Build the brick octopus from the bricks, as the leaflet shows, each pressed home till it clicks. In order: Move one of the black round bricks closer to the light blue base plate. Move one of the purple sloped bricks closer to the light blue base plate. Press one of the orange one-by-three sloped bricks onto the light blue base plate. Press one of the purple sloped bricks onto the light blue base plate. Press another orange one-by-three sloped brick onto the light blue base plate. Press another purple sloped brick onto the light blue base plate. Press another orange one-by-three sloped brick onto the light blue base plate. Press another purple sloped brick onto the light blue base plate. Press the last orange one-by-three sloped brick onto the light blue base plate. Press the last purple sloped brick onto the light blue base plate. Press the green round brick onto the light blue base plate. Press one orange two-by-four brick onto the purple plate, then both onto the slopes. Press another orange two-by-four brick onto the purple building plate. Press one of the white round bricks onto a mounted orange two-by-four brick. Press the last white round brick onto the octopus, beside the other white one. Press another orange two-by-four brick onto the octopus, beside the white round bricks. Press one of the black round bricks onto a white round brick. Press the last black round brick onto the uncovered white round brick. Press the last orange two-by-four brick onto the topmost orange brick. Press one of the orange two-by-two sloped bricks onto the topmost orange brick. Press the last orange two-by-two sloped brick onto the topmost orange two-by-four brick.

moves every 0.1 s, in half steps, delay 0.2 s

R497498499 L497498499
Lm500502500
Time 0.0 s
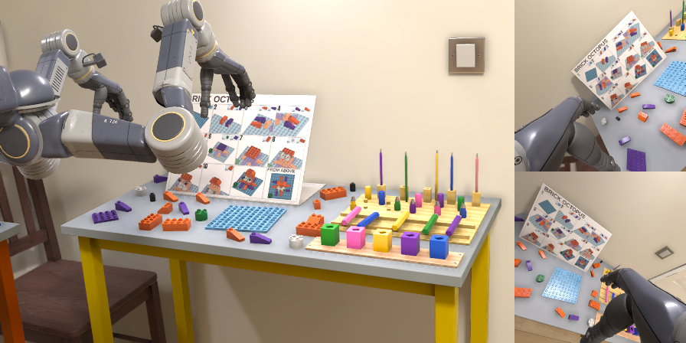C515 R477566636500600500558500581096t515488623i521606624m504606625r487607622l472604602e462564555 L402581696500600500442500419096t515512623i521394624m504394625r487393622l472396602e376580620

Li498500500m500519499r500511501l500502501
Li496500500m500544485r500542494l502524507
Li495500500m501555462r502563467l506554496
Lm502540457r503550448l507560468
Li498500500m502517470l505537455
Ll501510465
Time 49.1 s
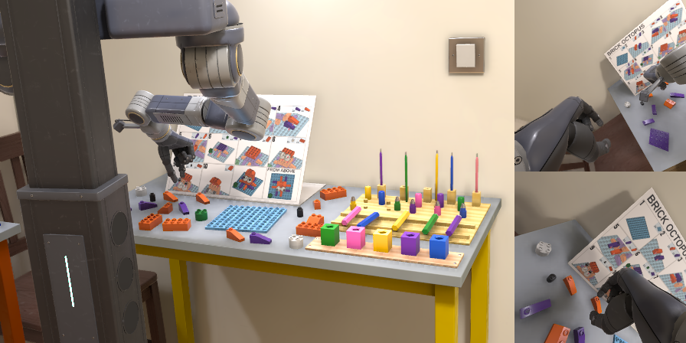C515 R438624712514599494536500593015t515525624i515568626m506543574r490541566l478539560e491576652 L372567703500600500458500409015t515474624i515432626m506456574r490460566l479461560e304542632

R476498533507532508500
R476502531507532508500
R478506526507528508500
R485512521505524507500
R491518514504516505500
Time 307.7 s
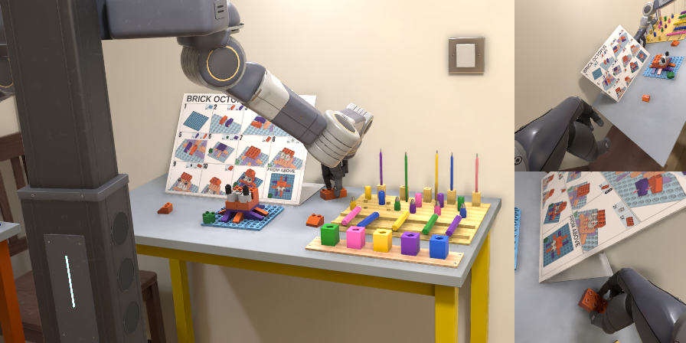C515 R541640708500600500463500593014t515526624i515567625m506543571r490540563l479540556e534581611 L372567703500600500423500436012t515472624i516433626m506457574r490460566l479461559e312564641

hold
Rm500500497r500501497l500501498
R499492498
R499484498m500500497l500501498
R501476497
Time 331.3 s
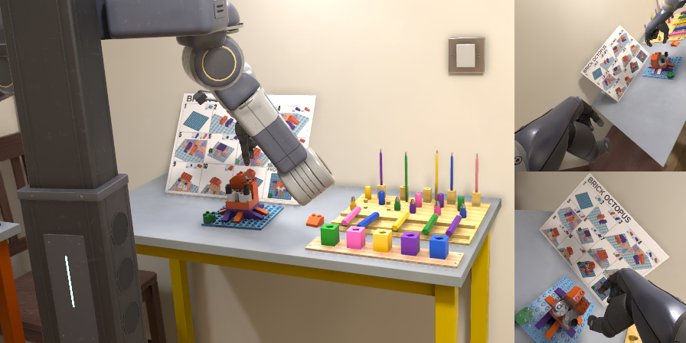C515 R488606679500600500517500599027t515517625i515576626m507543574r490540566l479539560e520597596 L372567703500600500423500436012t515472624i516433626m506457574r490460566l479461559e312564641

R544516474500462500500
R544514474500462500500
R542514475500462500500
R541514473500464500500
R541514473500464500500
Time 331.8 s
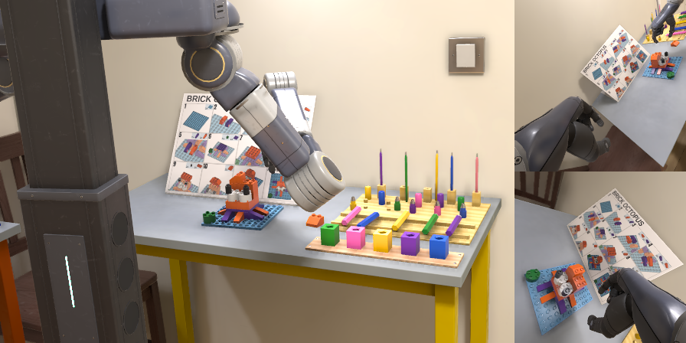C515 R502610672500600500477500597027t515517624i515576626m507543574r490540566l479539560e523594579 L372567703500600500423500436012t515472624i516433626m506457574r490460566l479461559e312564641

R544516474500462500500
R546516474500462500500
R545518472500462500500
R545524472500462500500
R545532472500464500500
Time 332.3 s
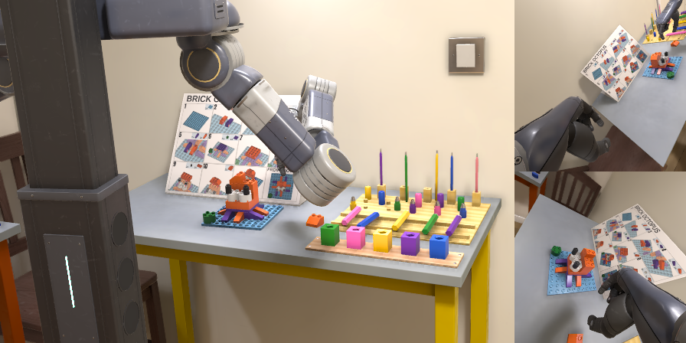C515 R512614666500600500448500585027t515517624i515576626m507543574r490540566l479539560e528589573 L372567703500600500423500436012t515472624i516433626m506457574r490460566l479461559e312564641

R538542477499470498500
R528548483499476498500e507494502
R515542490500486500500e503498501
R509532495
R500518496500498500500
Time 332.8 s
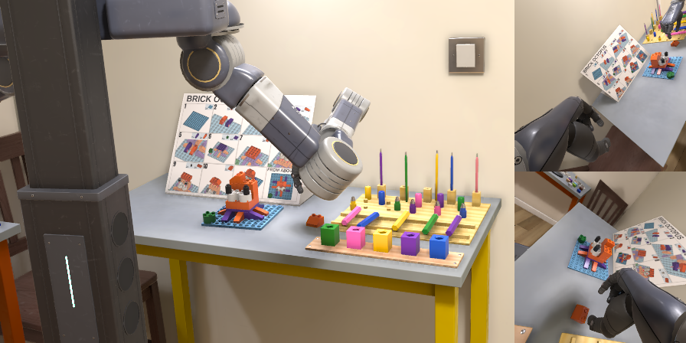C515 R524623659500600500423500564027t515517624i515576626m507543574r490540566l479539560e531586572 L372567703500600500423500436012t515472624i516433626m506457574r490460566l479461559e312564641

hold
hold
hold
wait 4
R499512498
R499528498500498500500
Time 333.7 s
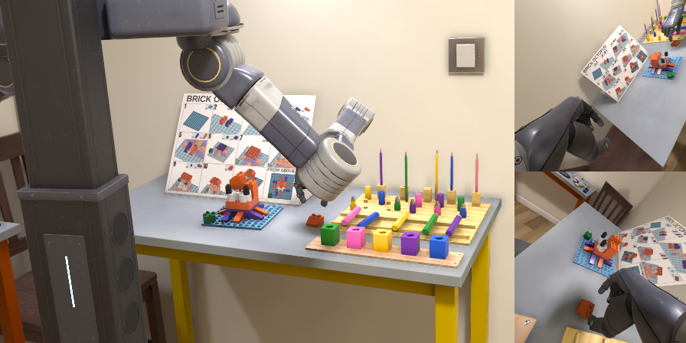C515 R525629658500600500420500561027t515517624i515576626m507543574r490540566l479539560e530587572 L372567703500600500423500436012t515472624i516433626m506457574r490460566l479461559e312564641

R499532498
R499530498
R499528498
R499526498
R501518497
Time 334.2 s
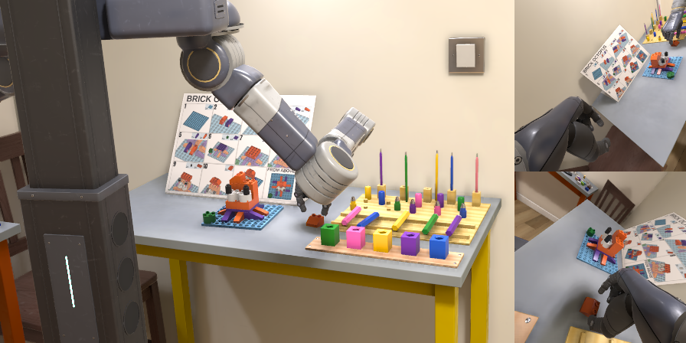C515 R525636658499600500420500560027t515517624i515576626m507543574r490540566l479539560e528589573 L372567703500600500423500436012t515472624i516433626m506457574r490460566l479461559e312564641

R500512500
hold
R499500498
Rt500504500i500495500
Rt500505500i500494500
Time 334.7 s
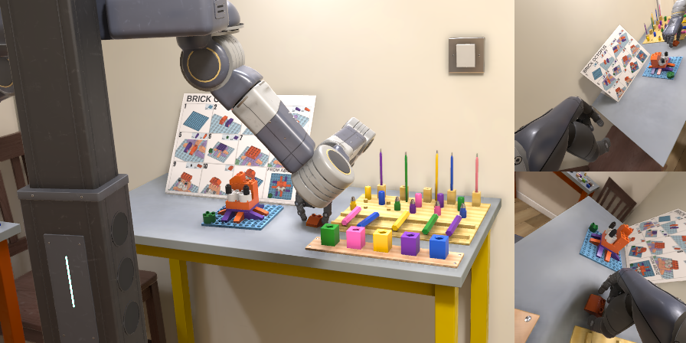C515 R525641658499600500420500560027t515517624i515576626m507543574r490540566l479539560e526590573 L372567703500600500423500436012t515472624i516433626m506457574r490460566l479461559e312564641

Rt500505500i500494500
Rt500504500i500494500
Rt500504500i500494500
Rt500504500i500494500
Rt500502500i500496499
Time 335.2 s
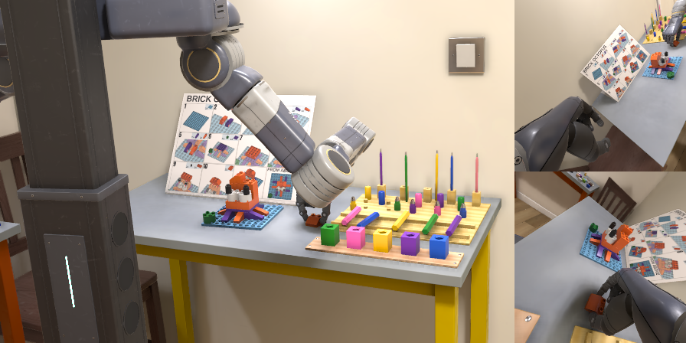C515 R525641658500600500420500560018t515523624i516569626m507543574r490540566l479539560e526590573 L372567703500600500423500436012t515472624i516433626m506457574r490460566l479461559e312564641

Rt501508498i501490497m500500498r500501498l500501498
Rt501515496i502484495m500500497r500500497l501500497
Rt501518495i502484495m500500497r500500497l501500497
Rt501518496i502483495m500500497r500500497l501501497
Rm500500497r500500497l501500497
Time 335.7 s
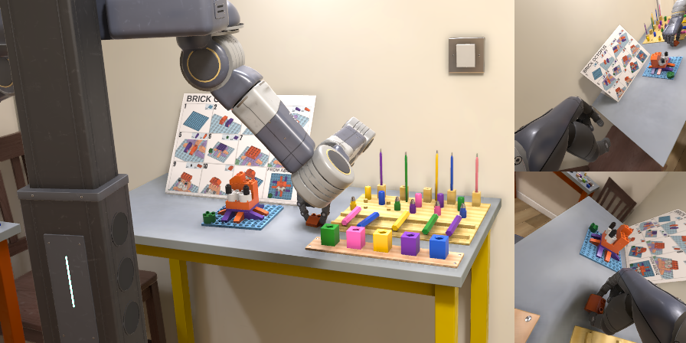C515 R525640658500600500420500560015t515524624i515565625m507543572r490540565l479539558e526590573 L372567703500600500423500436012t515472624i516433626m506457574r490460566l479461559e312564641

Rm500500497r500500497l500500498
Rm500500497r500500497l500500498
hold
Rm500500497r500501497l500501498
R499492498
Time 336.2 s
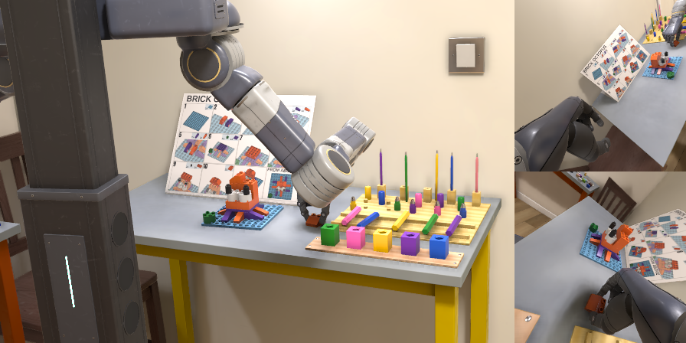C515 R525640658500600500420500560015t515525624i515566625m507543568r491540560l479539554e526590573 L372567703500600500423500436012t515472624i516433626m506457574r490460566l479461559e312564641

R499486498
R501478497m500501498r499501499l500501499
R499472498e512488498
R499466498
R501466497m500501499r500501499l500501499
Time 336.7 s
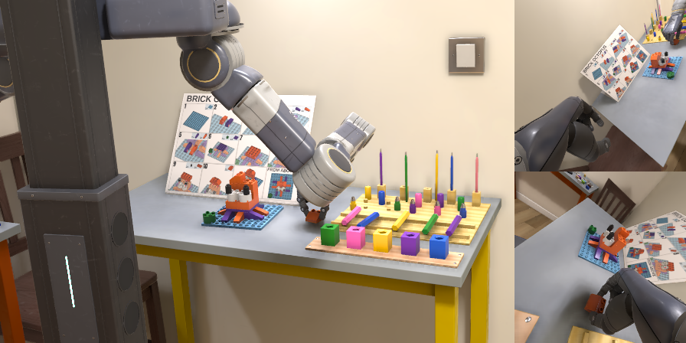C515 R525638658500600500420500560015t515525624i515566625m507544564r490541557l479541552e527589573 L372567703500600500423500436012t515472624i516433626m506457574r490460566l479461559e312564641

R500478500
hold
R499500498
hold
hold
hold
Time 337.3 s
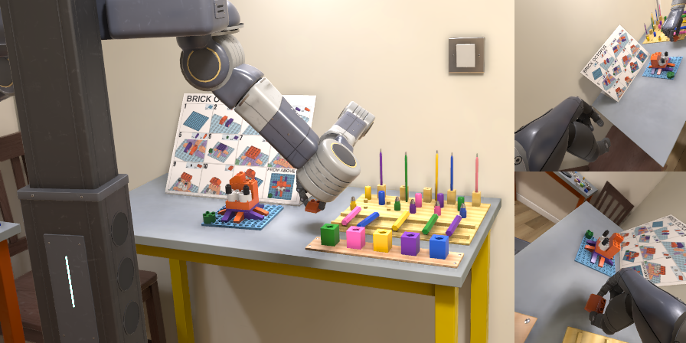C515 R526632658500600500420500560016t515525624i515566625m507545563r490542556l478542551e529587572 L372567703500600500423500436012t515472624i516433626m506457574r490460566l479461559e312564641

Re515484494
Re538454487
R499498498502500499500e551432487
Re553424492
Re549424500
Re546422508
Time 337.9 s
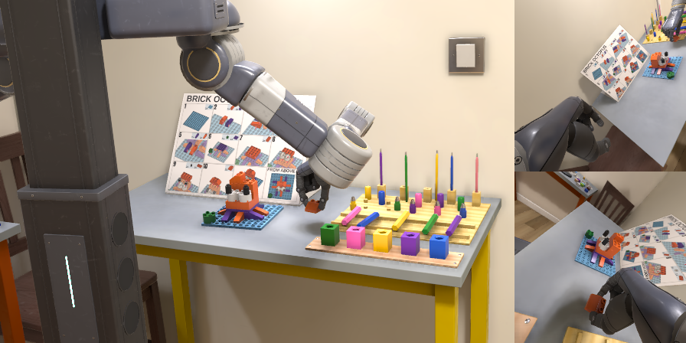C515 R525632658500600500420500560016t515525624i515566625m507545562r490542556l478542551e536578570 L372567703500600500423500436012t515472624i516433626m506457574r490460566l479461559e312564641

Re540422515
Re534424521
Re530422527
Re526424533
Rt500517495r500501500e520428535
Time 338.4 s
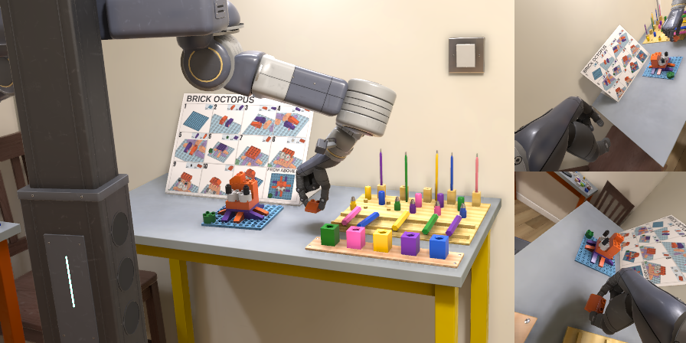C515 R525632658500600500420500560016t515525624i515566625m507545562r490542556l478542551e548556573 L372567703500600500423500436012t515472624i516433626m506457574r490460566l479461559e312564641

Re514434537
Re510438543
Re507456536
hold
hold
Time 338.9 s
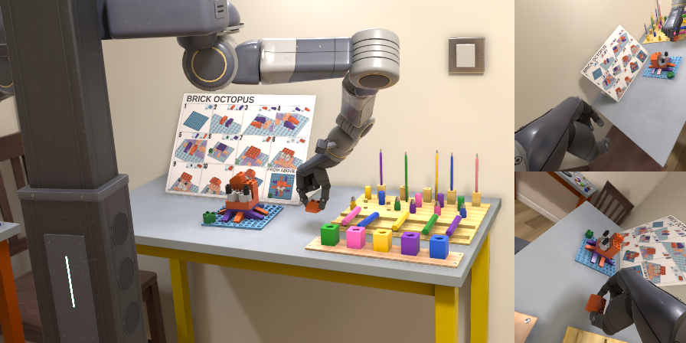C515 R525632658500600500420500560016t514525624i515566625m507545562r490543556l478542551e553536582 L372567703500600500423500436012t515472624i516433626m506457574r490460566l479461559e312564641

hold
hold
R492482501500494500500
R484468502498486501500e500496500
R474464506498478501500e500504506
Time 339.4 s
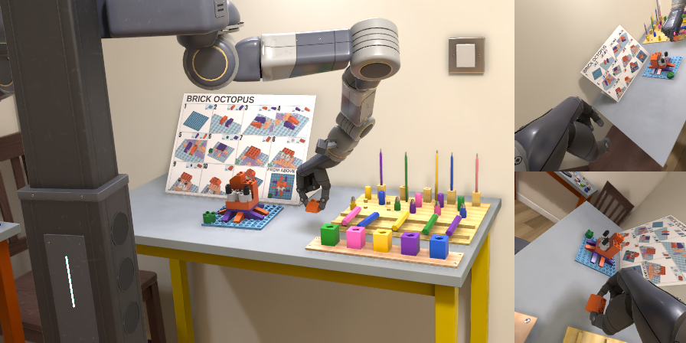C515 R526632658500600500420500560016t514525624i515566625m507545562r490543556l478542551e553534584 L372567703500600500423500436012t515472624i516433626m506457574r490460566l479461559e312564641

R469464508500472500500e501504514
R465466509500468500500e502496527
R464472507500466500500e501498536
R464476507500464500500e501494540
R465480505500464500500
